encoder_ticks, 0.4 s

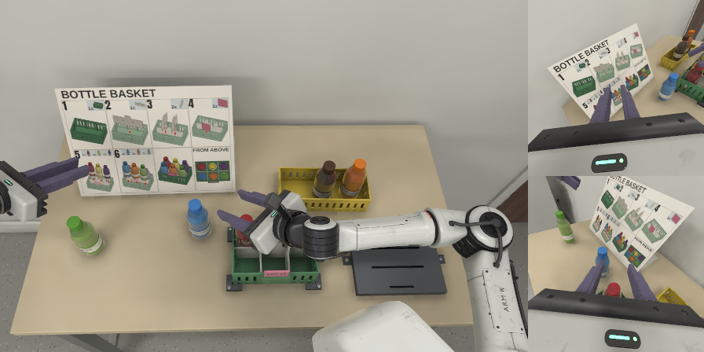R joints 92 18 -87 107 -133 59 60, 537 121 988, 62 54 -57, 65 -76 0, 56. L joints 91 64 -72 52 -51 71 -60, 642 444 1049, 62 -60 -51, -70 -72 0, 22. Torso joints 280. Base. Camera 112 141 1812, 51 -10 -85, -15 -99 3
3097,2251,1061,3261,539,2716,2734,56,3078,2775,1224,2639,1463,2858,1368,22,280,0,0,2048

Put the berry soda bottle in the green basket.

3108,2113,1052,3103,548,2686,2717,56,3090,2772,1224,2635,1457,2866,1375,22,273,0,0,2048
